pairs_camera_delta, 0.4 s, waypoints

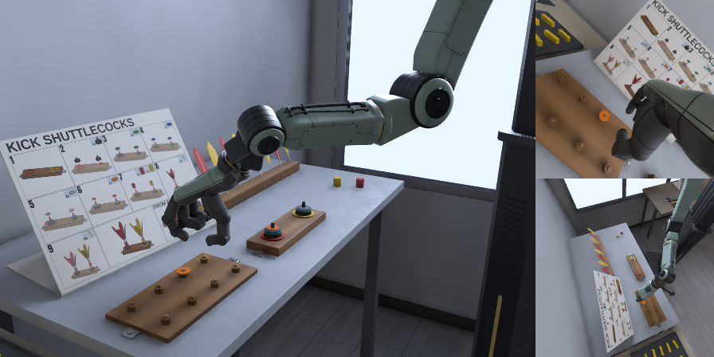R -134 124 1021, -1 94 33, -93 -13 35, 22, tips 22 27 129, 22 85 131, 8 53 89, -13 49 79. Base. Camera 1344, 1 -95 -31

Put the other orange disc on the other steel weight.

position x=-27 y=+23 z=-19 rotation rx=-1.0 ry=-4.9 rz=-1.6 thumb thumb_x=+0 thumb_y=+0 thumb_z=+0 index index_x=+1 index_y=+0 index_z=+0 middle middle_x=+0 middle_y=+0 middle_z=+0 ring ring_x=+0 ring_y=+0 ring_z=+0 | base forward=+0 left=+0 turn_left=+0.0
